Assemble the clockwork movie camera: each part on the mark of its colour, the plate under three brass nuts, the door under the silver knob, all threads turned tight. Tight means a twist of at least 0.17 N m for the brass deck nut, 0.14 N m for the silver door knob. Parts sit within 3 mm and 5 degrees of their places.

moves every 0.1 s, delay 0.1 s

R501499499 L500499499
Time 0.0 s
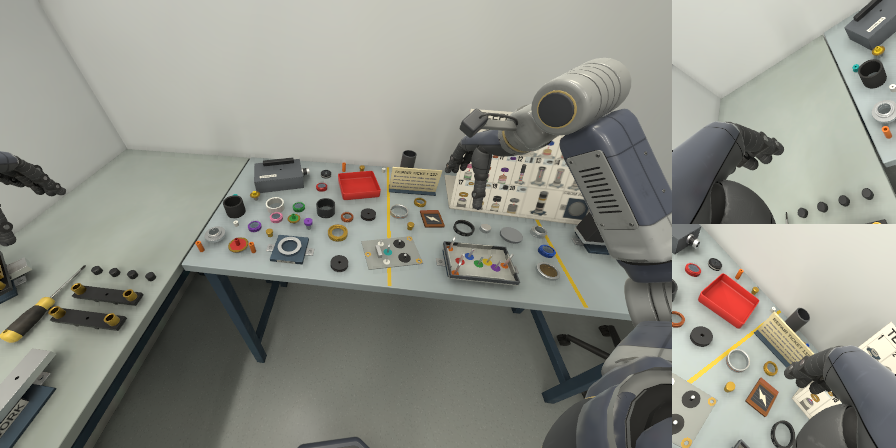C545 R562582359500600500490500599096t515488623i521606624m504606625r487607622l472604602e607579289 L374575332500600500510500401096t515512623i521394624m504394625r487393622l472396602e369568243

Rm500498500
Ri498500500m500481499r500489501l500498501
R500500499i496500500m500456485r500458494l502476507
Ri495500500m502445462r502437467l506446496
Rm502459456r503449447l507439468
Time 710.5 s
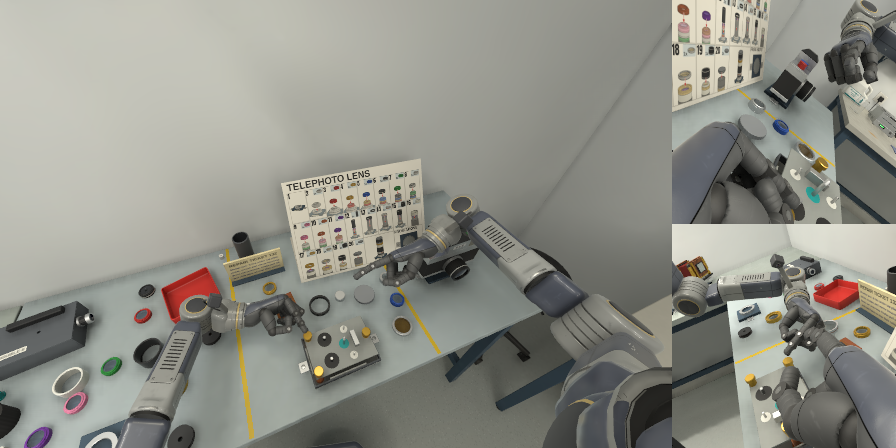C545 R532631325480559421403500524000t533580595i527644596m505540564r490537559l478538555e595600290 L478654317581528448446500416000t521455580i517452625m507456575r490460566l478461560e425633246

L499498499e511503502
L500494497502499502500e510503498
L501490497505498505500
L501490496511495510500
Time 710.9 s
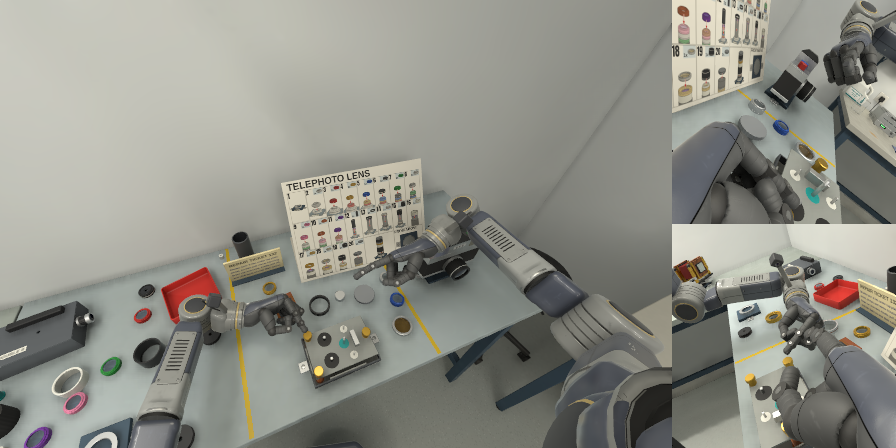C545 R532631325480559421403500524000t533580595i527644596m505540564r490537559l478538555e596600290 L478652317580531449446501416000t521455580i517452625m507456575r490460566l478461560e429634244

L501493495515492515500
L501494495517491517500
L502495495517491518500
L502496495516491518500
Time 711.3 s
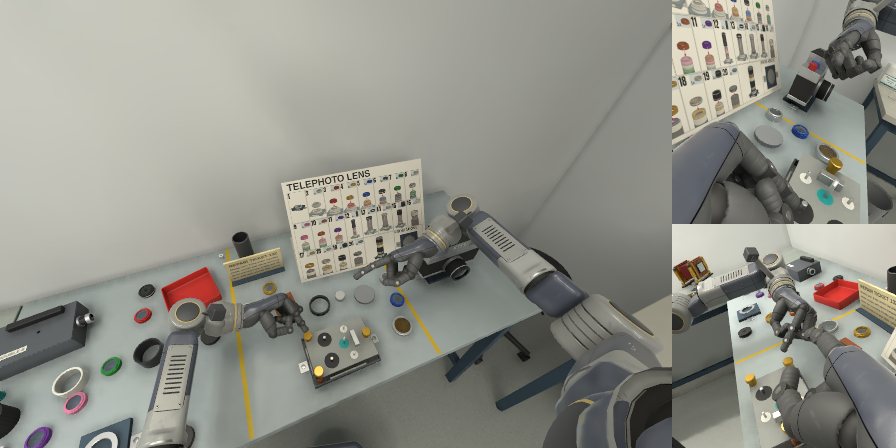C545 R532631325480559421403500524000t533580595i527644596m505540564r490537559l478538555e596600290 L479650316575558469456510411000t521455580i517452625m507456575r490460566l478461560e441636233

L502497496516491518500
L502498496516491519500
L503498495515491519500
L503498495514491519500
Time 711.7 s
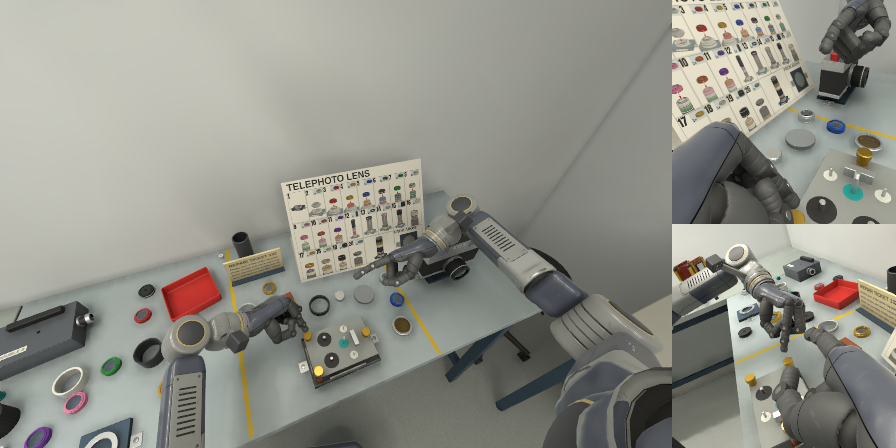C545 R532631325480559421403500524000t533580595i527644596m505540564r490537559l478538555e595600290 L479650316561579492463519409000t521455580i517452625m507456575r490460566l478461560e453635224

L503499495514491520500
L503500495513491519500e515485466
L503500495511492516500e501488468
L502500496509495513500e495491476
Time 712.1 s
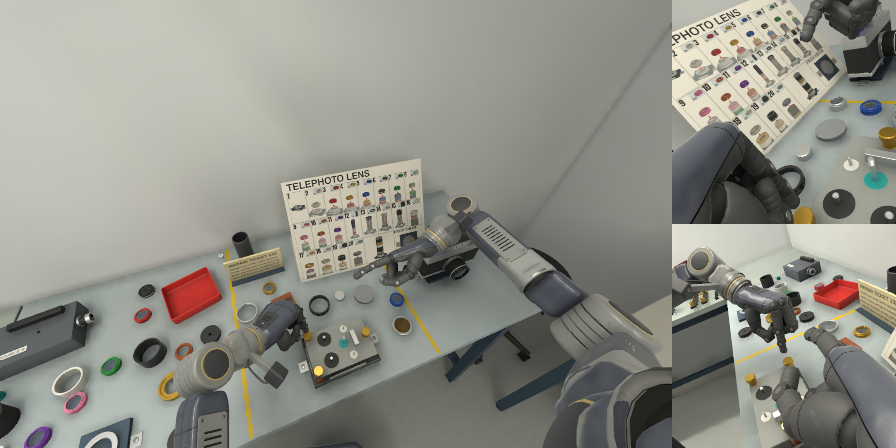C545 R532631325480559421403500524000t533580595i527644596m505540564r490537559l478538555e595600290 L479650315531593520470530409000t521455580i517452625m507456575r490460566l478461560e464627206

L501500497506496509500e494493483
L500501498503498505500
hold
hold
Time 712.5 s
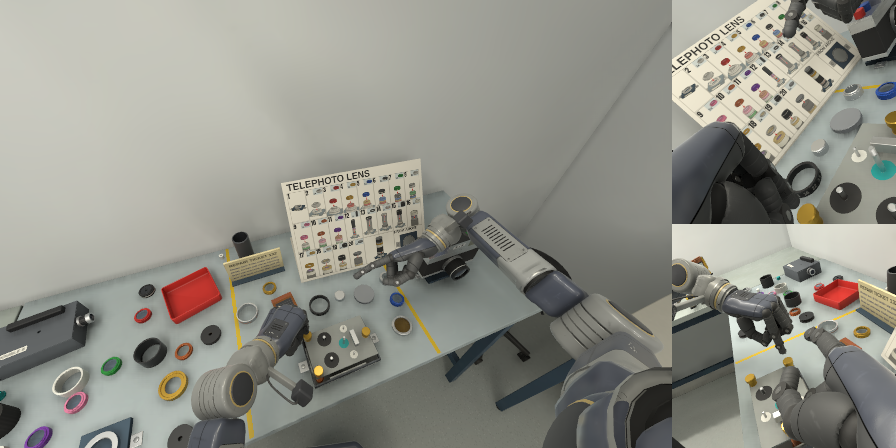C545 R532631326480559421403500524000t533580595i527644596m505540564r490537559l478538555e595600290 L480650315519594528470533410000t521455580i517452625m507456575r490460566l478461560e463625202

hold
L500505499
L501509500
L500509500
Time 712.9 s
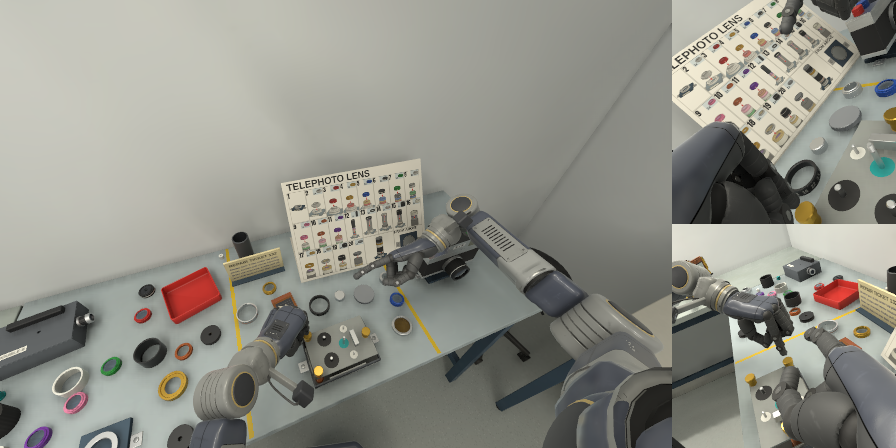C545 R532631325480559421403500524000t533580595i527644596m505540564r490537559l478538555e595600290 L480652315519594528470533410000t521455580i517452625m507456575r490460566l478461560e463625202

L499507500
hold
L499501499
hold
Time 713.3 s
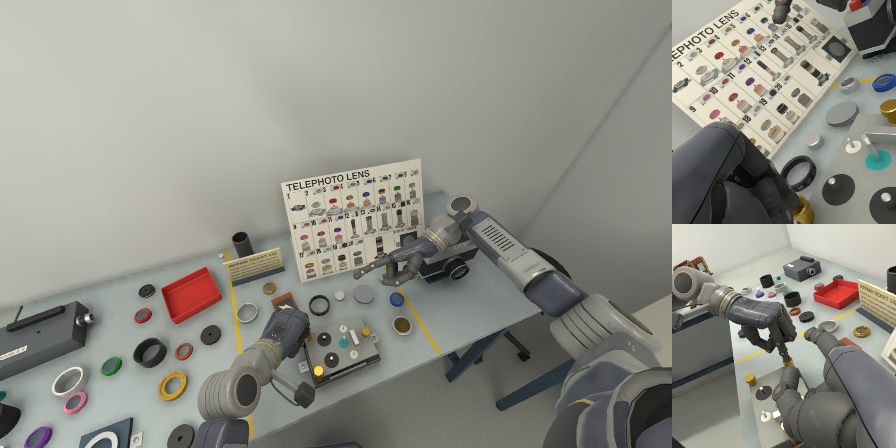C545 R532631325480559421403500524000t533580595i527644596m505540564r490537559l478538555e595600290 L480655315519594528470533410000t521455580i517452625m507456575r490460566l478461560e463625202

hold
hold
hold
L500501499
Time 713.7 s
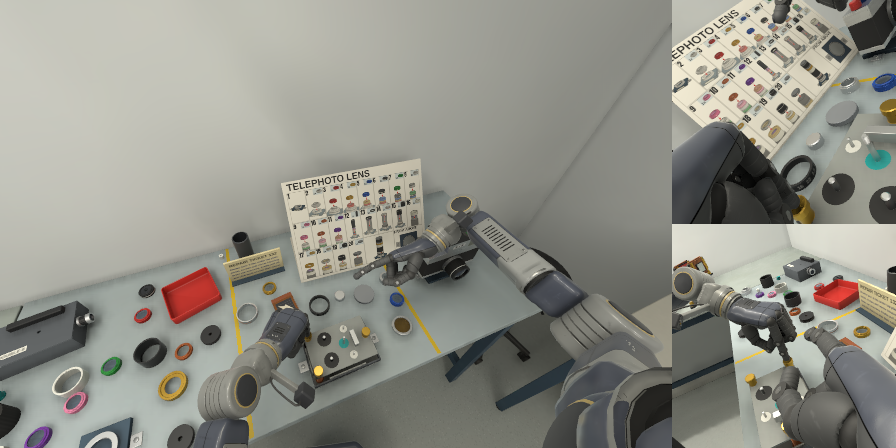C545 R532631325480559421403500524000t533580595i527644596m505540564r490537559l478538555e595600290 L480655315519594528470533410000t521455580i517452625m507456575r490460566l478461560e463625202

L500503499
L499506499
L499508499
L499510499
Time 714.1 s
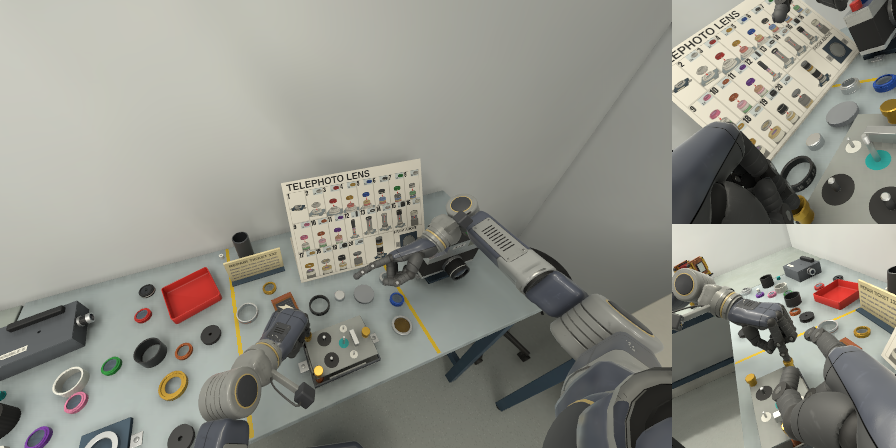C545 R532631326480559421403500524000t533580595i527644596m505540564r490537559l478538555e595600291 L480655316520594529470534411000t521455580i517452625m507456575r490460566l478461560e462625202

L499512499
L499513499
hold
hold
hold
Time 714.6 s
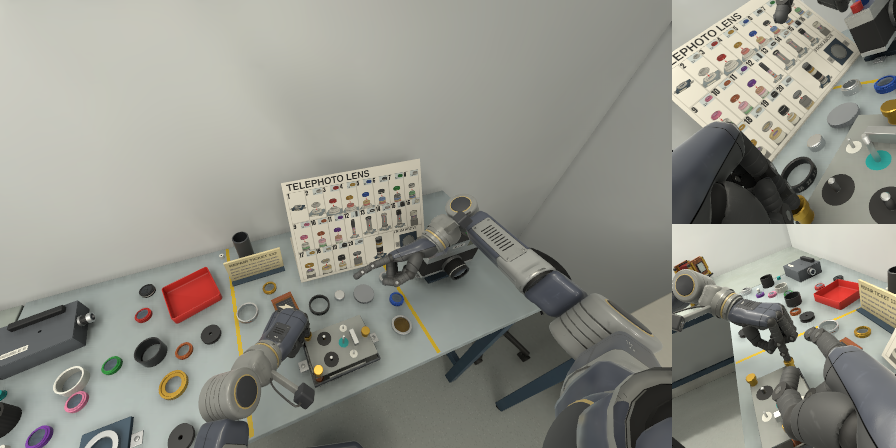C544 R532631326480559421403500524000t533580595i527644596m505540564r490537559l478538555e595600291 L480655316520593530471535411000t521455580i517453624m507456575r490460566l478461560e462625202

L499514499
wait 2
L499515499
L500517499
L500519499
L499520499497500501500
L499521499i500499500
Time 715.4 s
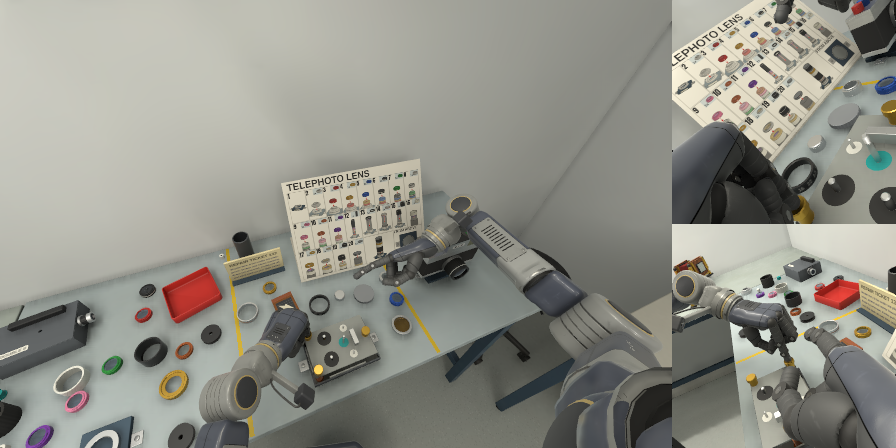C544 R532631326480559422403500524000t533580595i527644596m505540564r490537559l478538555e595600292 L480655317521593531471536411000t521455580i517452624m507456575r490460566l478461560e462625202

L500522499
hold
Li500501500
L499523499496504501500
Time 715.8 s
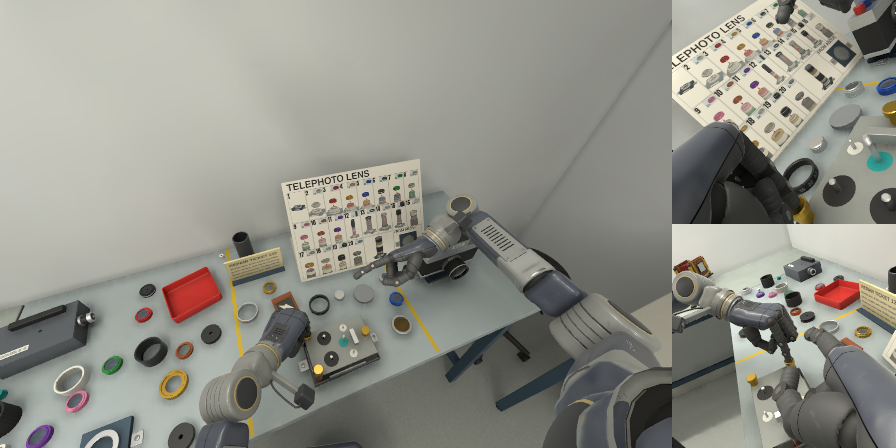C544 R532631326480559422403500524000t533580595i527644596m505540564r490537559l478538555e595600292 L480655317521593532471537412000t521455580i517452624m507456575r490460566l478461560e462625202

L499523499496512501500i500501500
L499522500495518502500i500499500
L499522501495520502500
L499522501496521501500i500499501
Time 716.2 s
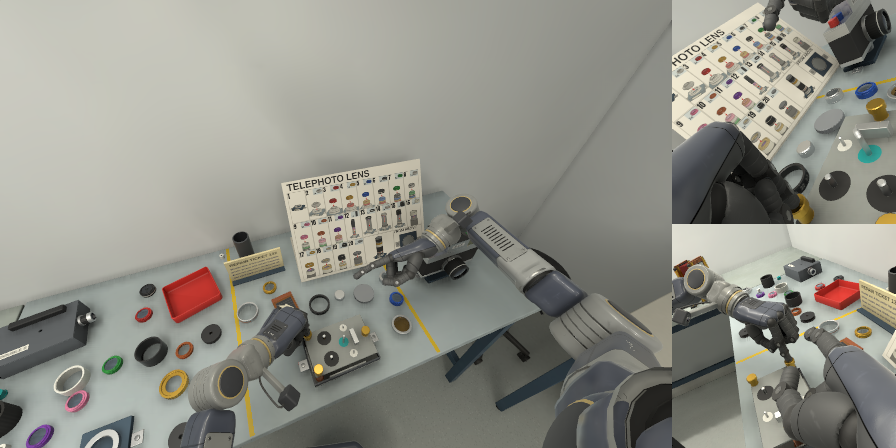C544 R532631326480559422403500524000t533580595i527644596m505540564r490537559l478538555e595600292 L480656317527593526453536420000t521456580i517452624m507456575r490460566l478461560e455630209

L500523500496521501500
L500523500496520502500
L501523500496520502500i500501500
L501522500496517502500i500501500
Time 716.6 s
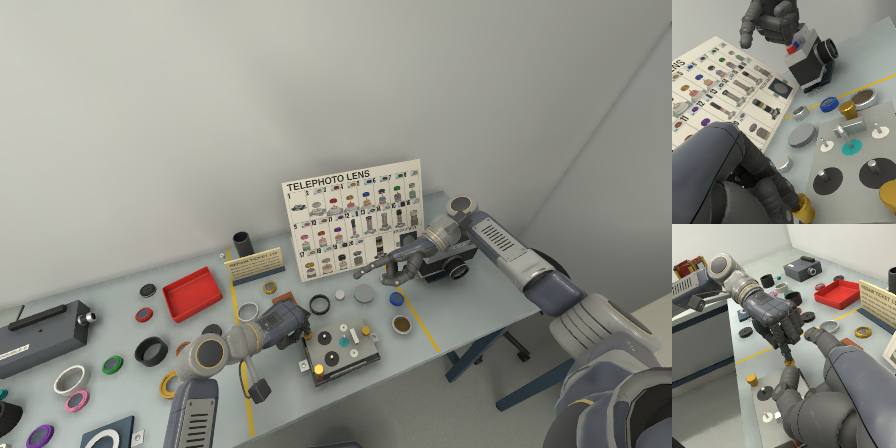C544 R532631326480559422403500524000t533580595i527644596m505540564r490537559l478538555e595600292 L480655317534593518432537437000t521455580i517450625m507456575r490460566l478461560e449634221

L502522500496510502500
hold
L502522498i500502500
hold
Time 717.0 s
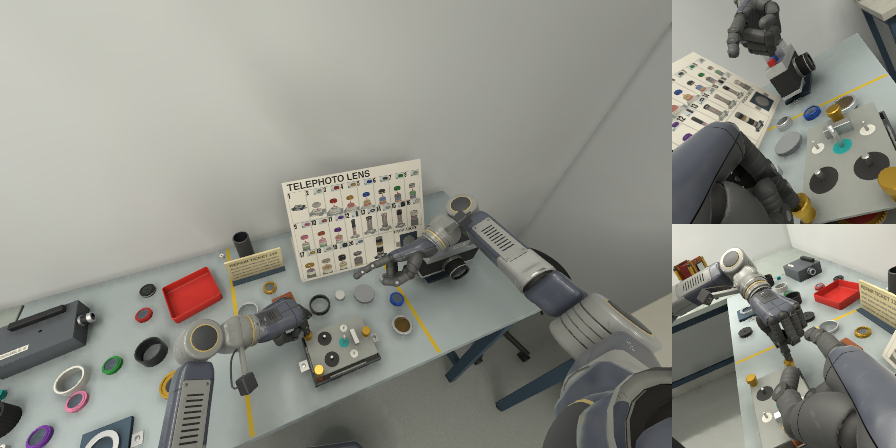C544 R532631326480559422403500524000t533580595i527644596m505540564r490537559l478538555e595600292 L480655317535593515427537443000t521455580i517451625m507456575r490460566l478461560e448635224

L502522497
L502521496i500501500
hold
L502521495i500501500
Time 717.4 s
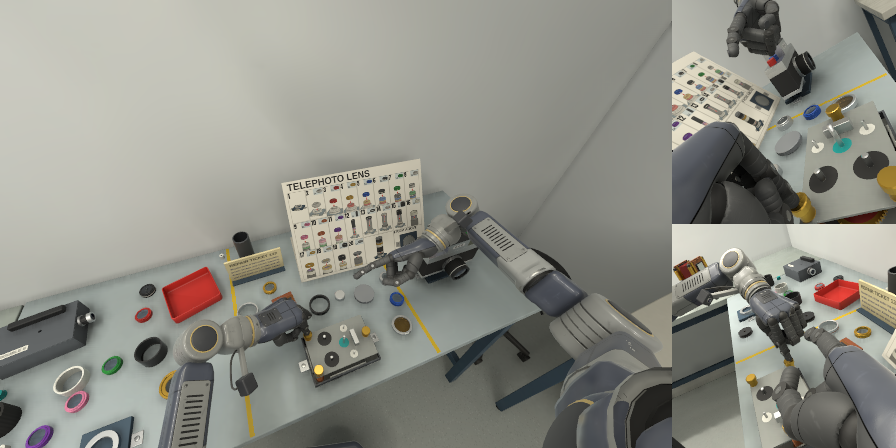C544 R532631326480559421403500524000t533580595i527644596m505540564r490537559l478538555e595600291 L479656317535593515427537443000t521455580i517450625m507456575r490460566l478461560e448635223

L502521494i500502499
L502521494
L503521494i501506498
Li502509497
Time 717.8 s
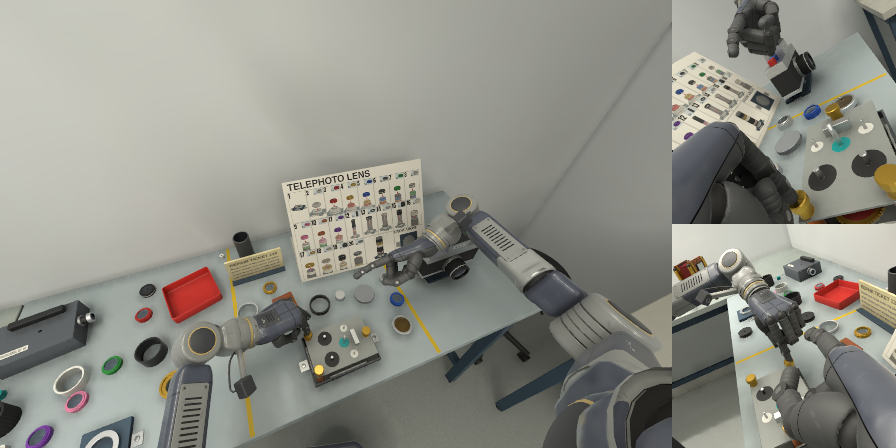C544 R532631326480559421403500524000t533580595i527644596m505540564r490537559l478538555e595600291 L479655316535592515427537442000t521455580i516447626m507456575r490460566l478461560e448635223

Li502511496
Li502510497
Li502511496
hold
L504521494i502510497
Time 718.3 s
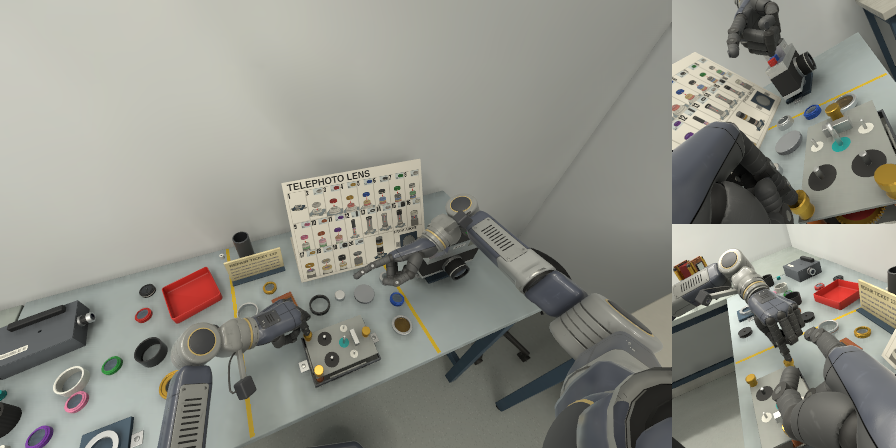C545 R532631326480559421403500524000t533580595i527644596m505540564r490537559l478538555e595600291 L479656316535592515427537442000t521455580i516447626m507456575r490460566l478461560e448635222

L503522493i502509497
L503522492
L504521492i502512496
L504521491
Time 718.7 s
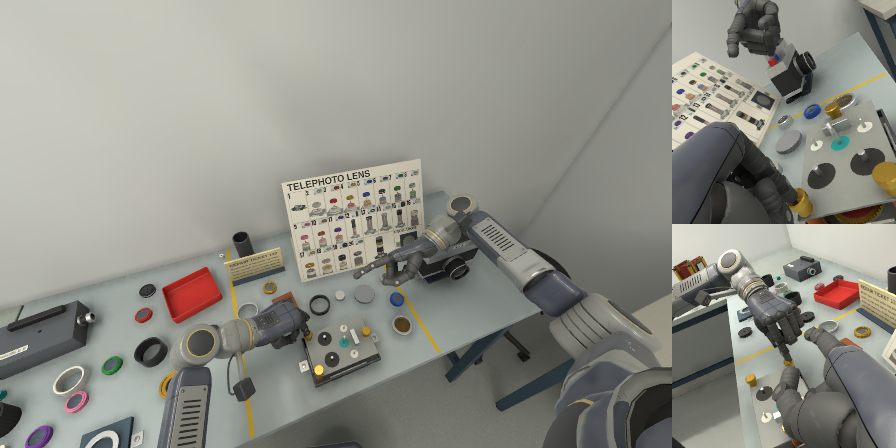C545 R532631326480559421403500524000t533580595i527644596m505540564r490537559l478538555e595600291 L479656316535592516427537442000t521455580i516445627m507456575r490460566l478461560e449635221

Li503514495
Li503515495
Li503517494
Li503518494
Li503519493
Li504520493
L505521491i504521492
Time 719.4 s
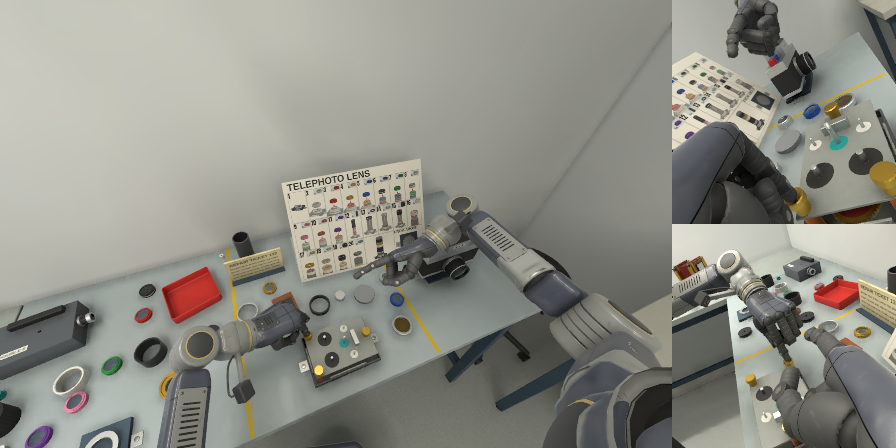C545 R532631326480559421403500524000t533580595i527644596m505540564r490537559l478538555e595600291 L479656315535592516427537442000t521455580i516445626m507456575r490460566l478461560e449634221

Li502521491
L505522490i498521491
L501522494i503522490
L501523494i505521490
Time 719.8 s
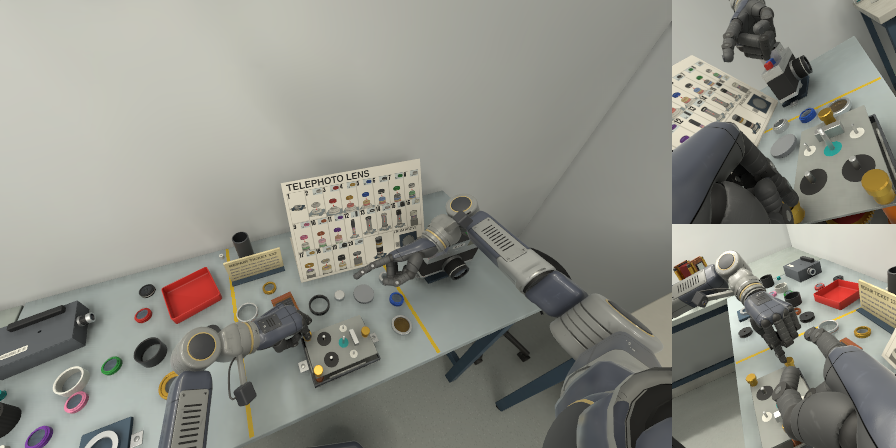C544 R532631326480559422403500524000t533580595i527644596m505540564r490537559l478538555e595600292 L479656314535592515427537443000t521455580i517450625m507456575r490460566l478461560e449634220

Li504521490
Li504520491
L500524493i505521490
hold
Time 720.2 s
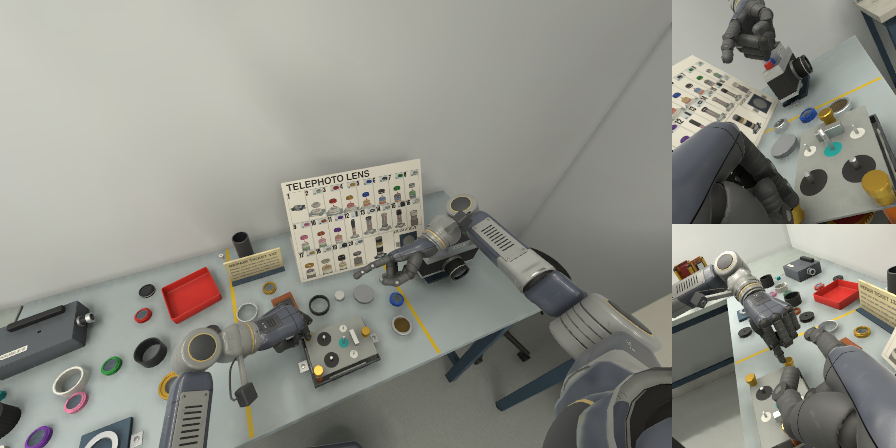C545 R532631326480559421403500524000t533580595i527644596m505540564r490537559l478538555e595600291 L480655314535592515427537443000t521455580i517450625m507456575r490460566l478461560e449634220

hold
L500521494
L500518494
L500515494
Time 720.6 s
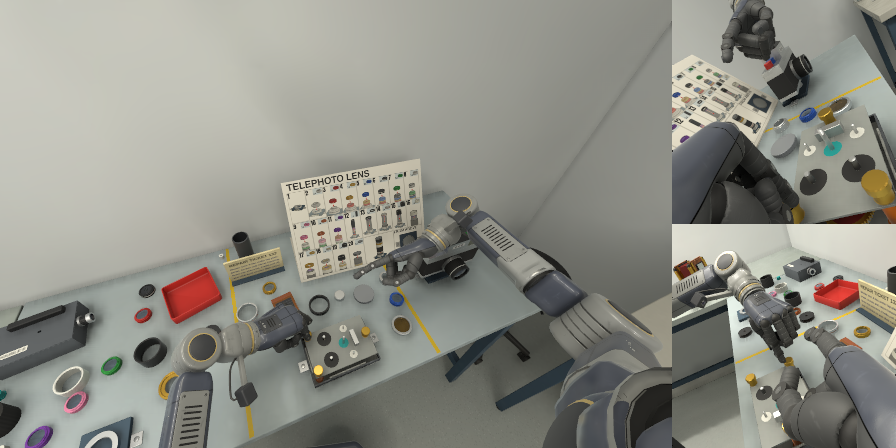C545 R532631326480559421403500524000t533580595i527644596m505540564r490537559l478538555e595600291 L480655314535592515427537443000t521455580i517450625m507456575r490460566l478461560e449634220

L500512493i505522489
L500512493
hold
Li504518490
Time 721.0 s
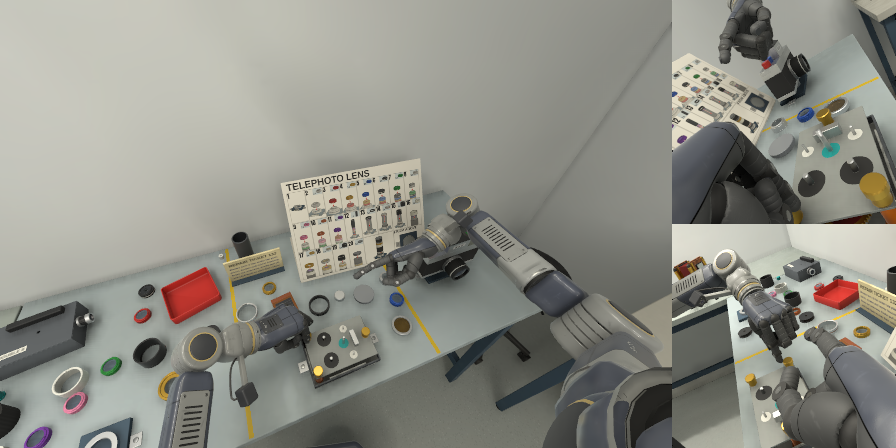C545 R532631325480559421403500524000t533580595i527644596m505540564r490537559l478538555e595600290 L480656312533593513426534442000t521456580i519462621m507456575r490460566l478461560e449634219

Li502508495
Li499495503
Li498491505
L499497499i498491505
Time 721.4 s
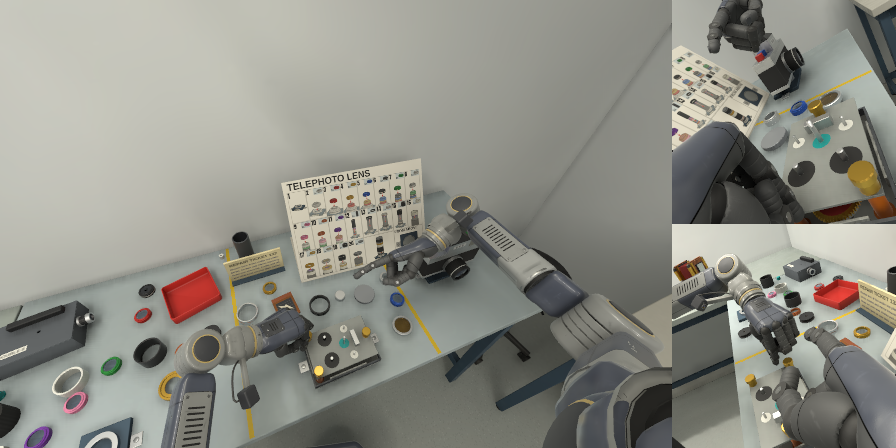C545 R532631325480559421403500524000t533580595i527644596m505540564r490537559l478538555e595600290 L480658311533594511426533442000t521456580i519461621m507456575r490460566l478461560e449634218

L497494498i499495502
L496489498i499496502
L497483498i499497501
L499483500500497500500i499497501
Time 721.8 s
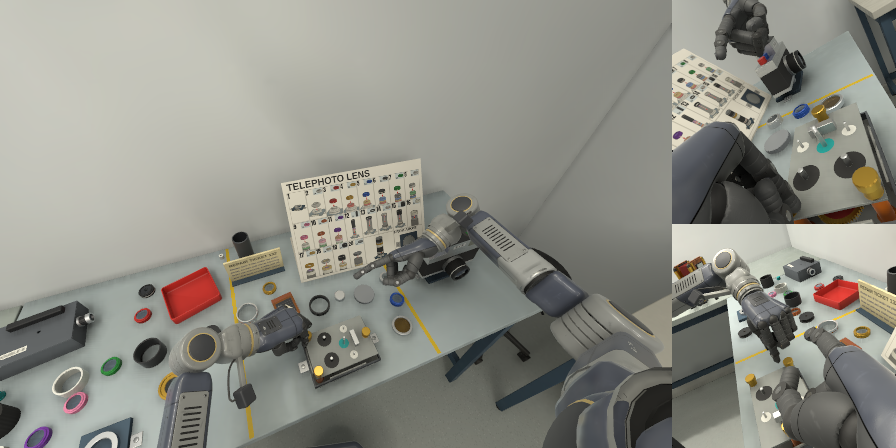C545 R532631325480559421403500524000t533580595i527644596m505540564r490537559l478538555e595600290 L479653311533594511426533442000t521456580i518454624m507456575r490460566l478461560e449634219

L501490502501493500500i500498501
L502496503501488500500
L502498504500482501500
L501499504500479501500
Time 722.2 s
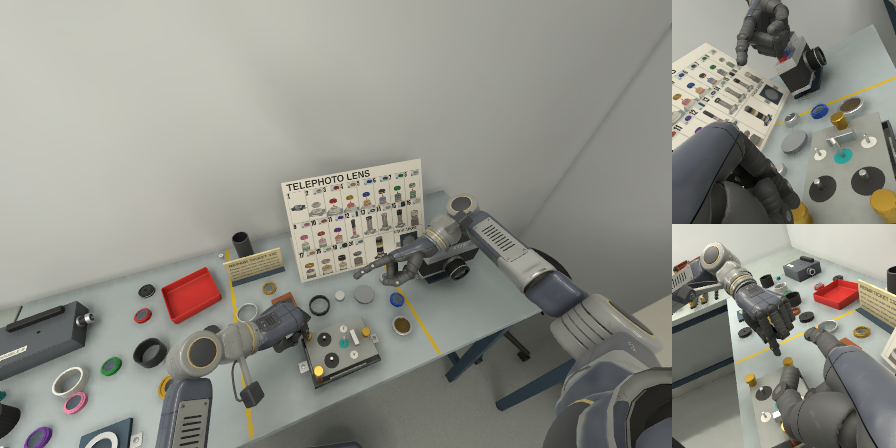C545 R532631325480559421403500524000t533580595i527644596m505540564r490537559l478538555e595600290 L480651313530594517437533429000t521455580i518452625m507456575r490460566l478461560e451633214

L500501504501478501500
L500502504501480501500
L500502504501485500500
L499503502501491500500
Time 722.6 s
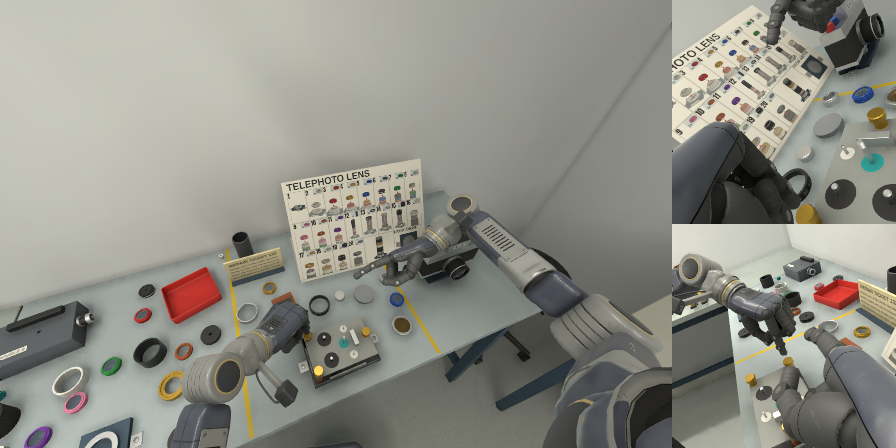C545 R532631325480559421403500524000t533580595i527644596m505540564r490537559l478538555e595600290 L480651316523594526460533415000t521455580i518452625m507456575r490460566l478461560e453629206

L499502500500496500500
hold
hold
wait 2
Rt500498502i499498502
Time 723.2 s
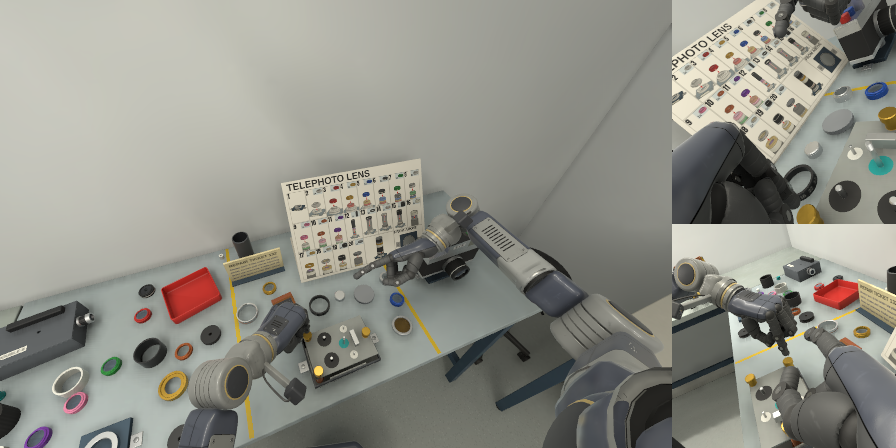C545 R532631325480559421403500524000t533580595i527643596m505540564r490537559l478538555e595600290 L480652316522594526463533413000t521455580i518452625m507456575r490460566l478461560e454629205

Rt500483516i496490510m500501501r500500501
Rt495454530i492480518m501502505l500500501
Rt489427528i491473521m501502507r500502504l501500502
Rt486428513i493474516m501501506l501501503
Rt486450499i496480510m500502505
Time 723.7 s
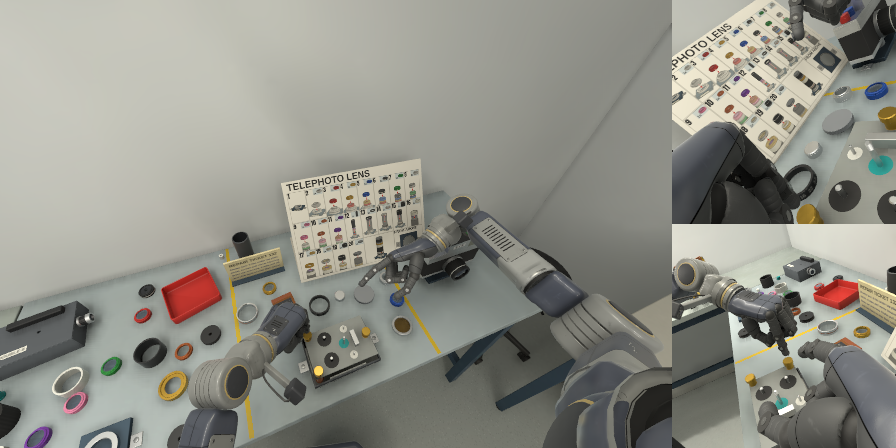C545 R532631325480559421403500524042t527525627i518621617m506541570r490538562l478538557e595600290 L480652316522594526463533413000t521455580i518452625m507456575r490460566l478461560e454629205

Rt491475495m500502504r500500502
Rr500500502l500500501
hold
Rr500501501l500501501
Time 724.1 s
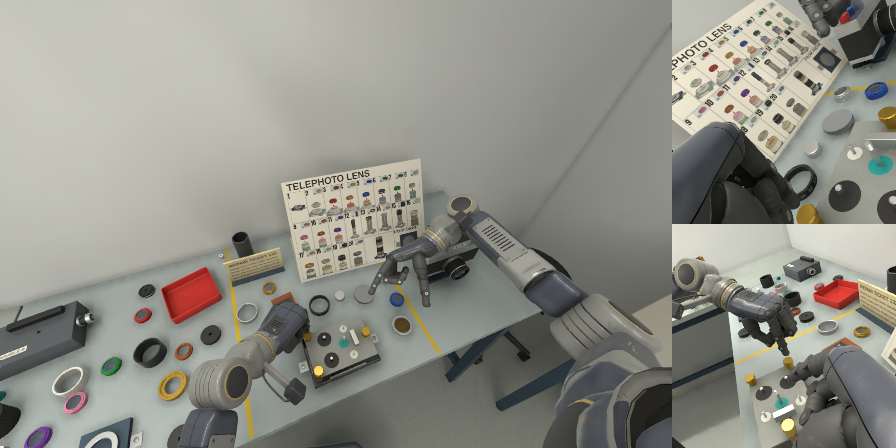C545 R532631325480559421403500524072t515488623i515605624m506544575r490539565l478538559e595600290 L480652316522594526463533413000t521455580i518452625m507456575r490460566l478461560e454629205

Rr500501501
Rr500501501
Rr500501501
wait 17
R487504499t500508502i500493502
R473509500t500516502i500482502
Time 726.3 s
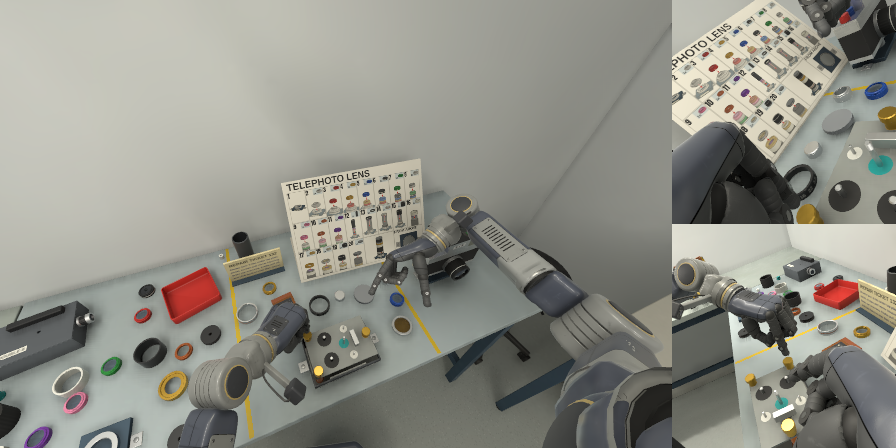C545 R531631326480559421403500524072t515488623i515605624m506544575r490540566l478539559e594600291 L480652316522594526463533413000t521455580i518452625m507456575r490460566l478461560e454629205

R458514501t500515501
R447518501t500511500i500488500e474507517
R442520501500499500500t500509499i500490499e469506519
R443520501t500512500i500489500e466505519
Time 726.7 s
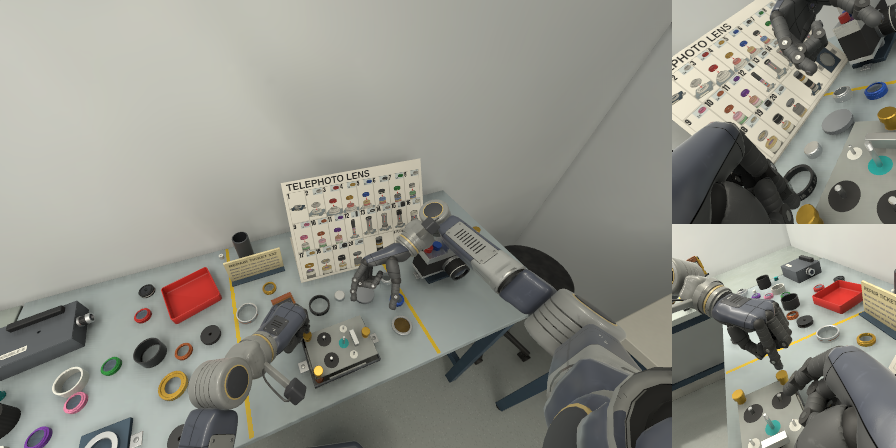C545 R515637326481558421403500524047t515504625i515587626m506544575r490540566l478539559e587603295 L480652316522594526463533413000t521455580i518452625m507456575r490460566l478461560e454629205

R447518501t500512500i500488500e466504516
R453516500t500511500i500490500e467503513
R460514500t500509500i500495500e471502511
R468512499t500501500i500496500
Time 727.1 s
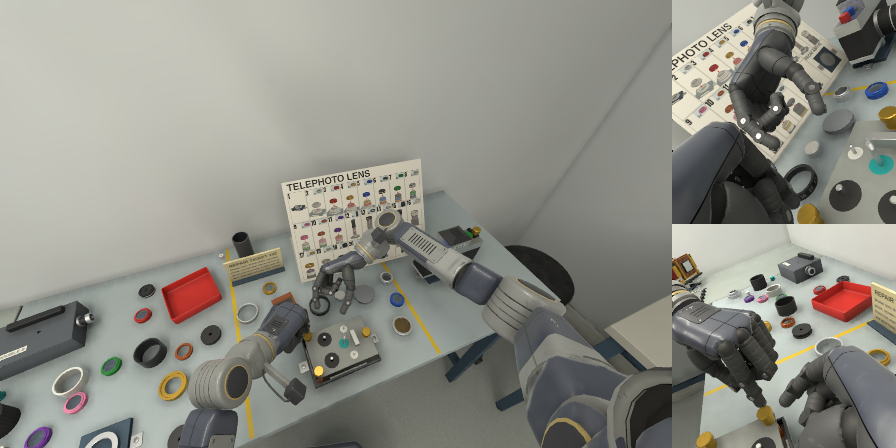C545 R492646327482558421403500522027t515517625i515574625m506544575r490540566l478539559e572605303 L480652316522594526463533413000t521455580i518452625m507456575r490460566l478461560e454629205

R481513491t501513497i502484496m500500497r500500498l501500498
R491514482501500500500t500502500i500497500m500500499r500501500l501500500
R496514480t501514497i501489497m500500498r500500499l501500499
R498512484t499496501i498508502m500500502r500500501l500500501
